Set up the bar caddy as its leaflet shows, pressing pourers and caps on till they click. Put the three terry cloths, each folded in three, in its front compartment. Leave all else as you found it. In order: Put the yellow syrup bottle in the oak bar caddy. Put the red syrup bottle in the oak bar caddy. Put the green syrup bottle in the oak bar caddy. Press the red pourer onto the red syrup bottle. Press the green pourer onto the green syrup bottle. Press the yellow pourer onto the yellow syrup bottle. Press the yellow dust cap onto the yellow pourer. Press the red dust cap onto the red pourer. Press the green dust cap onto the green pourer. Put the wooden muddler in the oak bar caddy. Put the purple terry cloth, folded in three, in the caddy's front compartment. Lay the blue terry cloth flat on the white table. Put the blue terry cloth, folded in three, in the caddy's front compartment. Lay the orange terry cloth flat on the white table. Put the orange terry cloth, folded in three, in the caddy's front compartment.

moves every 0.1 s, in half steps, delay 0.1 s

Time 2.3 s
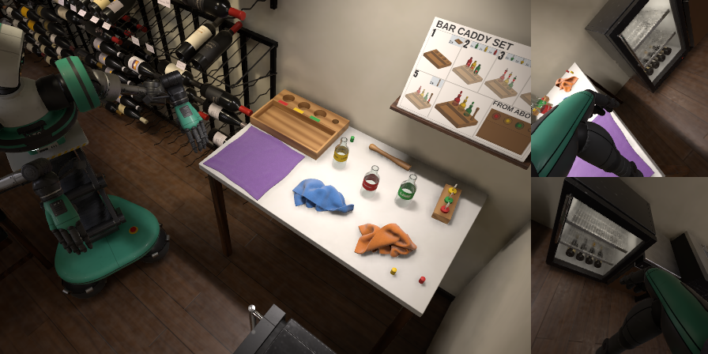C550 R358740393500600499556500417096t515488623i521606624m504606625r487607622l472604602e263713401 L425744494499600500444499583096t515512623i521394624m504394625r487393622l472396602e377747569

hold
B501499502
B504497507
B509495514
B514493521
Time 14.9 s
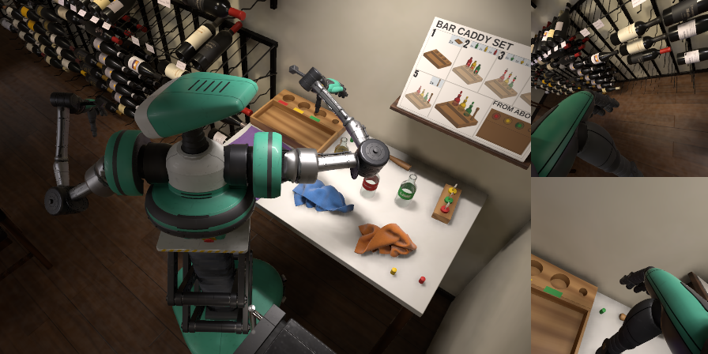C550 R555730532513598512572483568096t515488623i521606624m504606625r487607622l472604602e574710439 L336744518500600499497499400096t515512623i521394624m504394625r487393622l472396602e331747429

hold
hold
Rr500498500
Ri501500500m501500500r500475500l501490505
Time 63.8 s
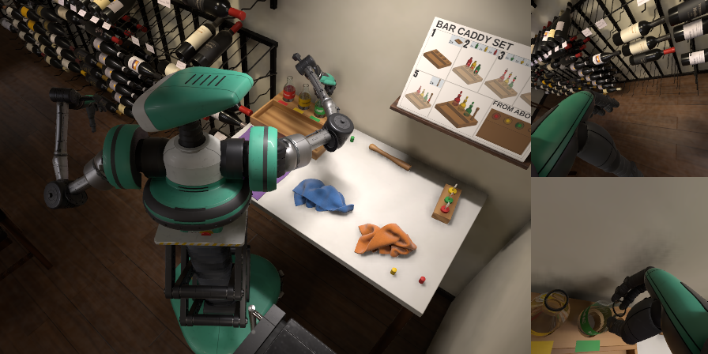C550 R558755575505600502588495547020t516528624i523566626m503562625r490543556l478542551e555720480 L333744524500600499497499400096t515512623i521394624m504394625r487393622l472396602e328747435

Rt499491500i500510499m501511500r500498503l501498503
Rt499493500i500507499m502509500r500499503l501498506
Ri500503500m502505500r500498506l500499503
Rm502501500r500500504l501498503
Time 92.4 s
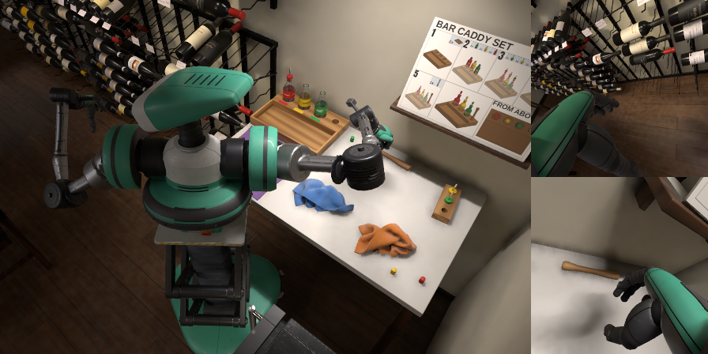C550 R598751488499600501594501535044t515517624i524576625m506576625r490540566l478539560e556675400 L333744524501600499497499400096t515512623i521394624m504394625r487393622l472396602e329747435

R583520439500506500500
R583520443500504500500
R582520446499504498500
R582520449499506498500
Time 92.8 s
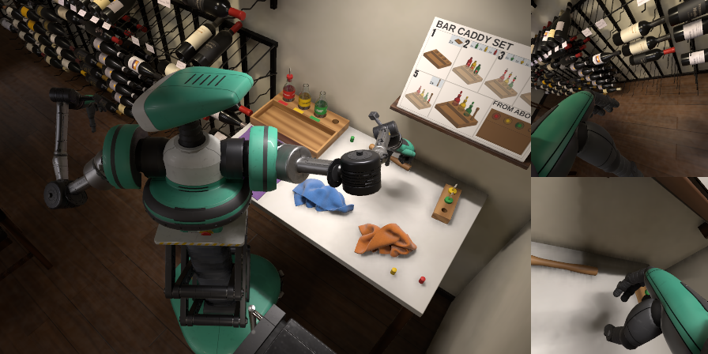C550 R615755475499600500595501532044t515517624i524576625m506576625r490540566l478539560e555676397 L333744524501600499497499400096t515512623i521394624m504394625r487393622l472396602e329747435

R580520454500506500500
R577520458500504500500
R574518460499504498500
R570516461
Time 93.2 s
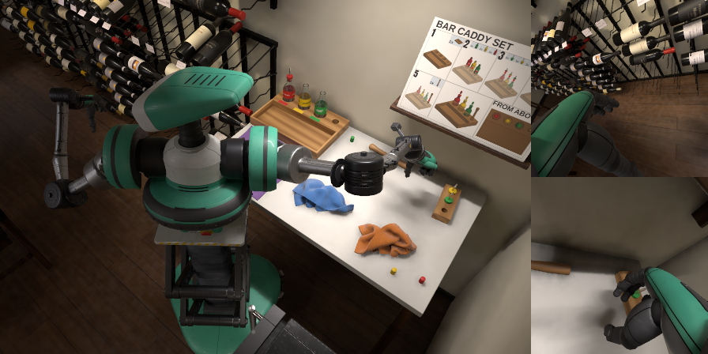C550 R632759465498600500596502528044t515517624i524576625m506576625r490540566l478539560e557679398 L333744524501600499497499400096t515512623i521394624m504394625r487393622l472396602e329747435

R567516465
R567516472500502500500
R567516477
R564516480
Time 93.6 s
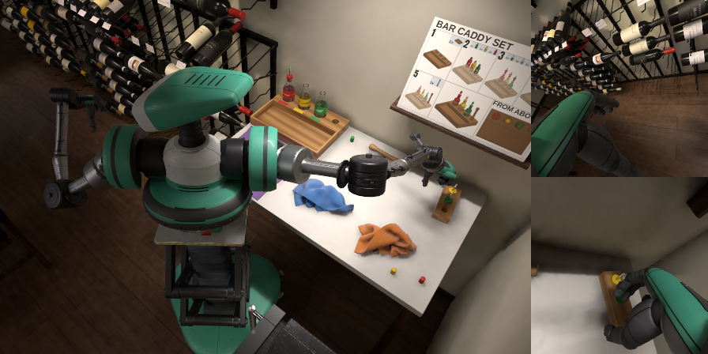C550 R647763457498600500596502527044t515517624i524576625m506576625r490540566l478539560e562685402 L333744524501600499497499400096t515512623i521394624m504394625r487393622l472396602e329747435

R561514484501500497500
R556512487
R550510488
R530506493
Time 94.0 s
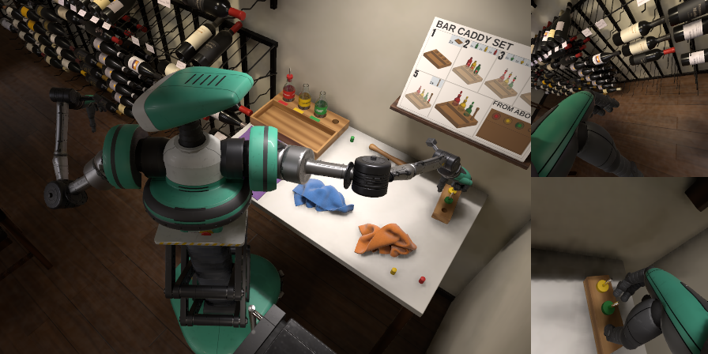C550 R660766454498600500596502527044t515517624i524576625m506576625r490540566l478539560e566693408 L333744524501600499497499400096t515512623i521394624m504394625r487393622l472396602e329747435

hold
hold
hold
hold
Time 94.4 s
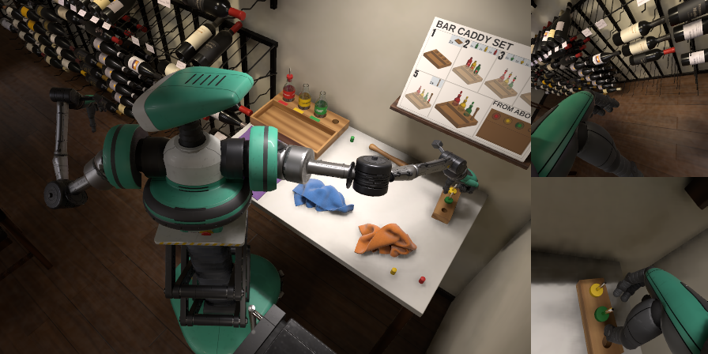C550 R664767453499600500596501527044t515517624i524576625m506576625r490540566l478539560e568696411 L333744524500600499497499400096t515512623i521394624m504394625r487393622l472396602e329747435

R504510500
R509520500499500498500
R507526501
R504530503
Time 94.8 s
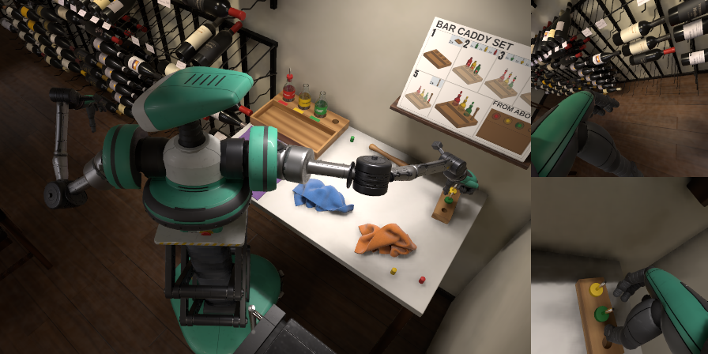C550 R665769452499600500596501526044t515517624i524576625m506576625r490540566l478539560e568697412 L333744524500600499497499400096t515512623i521394624m504394625r487393622l472396602e329747435

R503532501
R500532500
R500530500
R502524499
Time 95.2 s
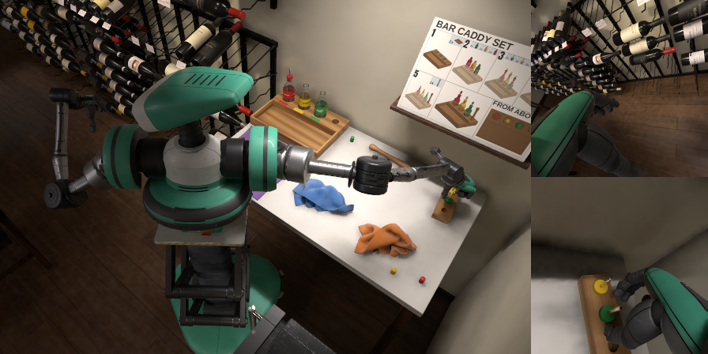C550 R665776453499600500596501527044t515517624i524576625m506576625r490540566l478539560e569700414 L333744524500600499497499400096t515512623i521394624m504394625r487393622l472396602e329747435

R500514500
hold
hold
hold
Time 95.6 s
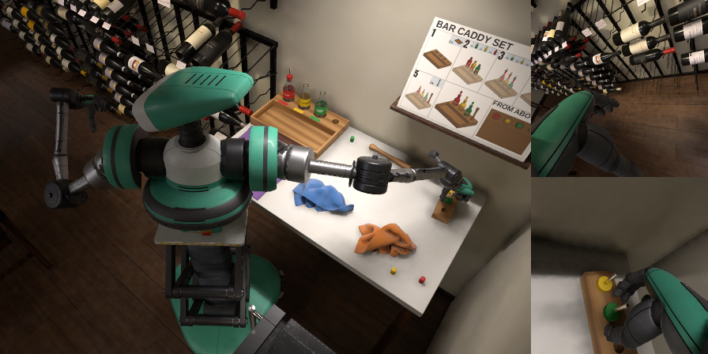C550 R665780453499600500596501527044t515517624i524576625m506576625r490540566l478539560e570701416 L333744524500600499497499400096t515512623i521394624m504394625r487393622l472396602e329747435

R500500500
R500502500
R500504500
R500506500
R500506500
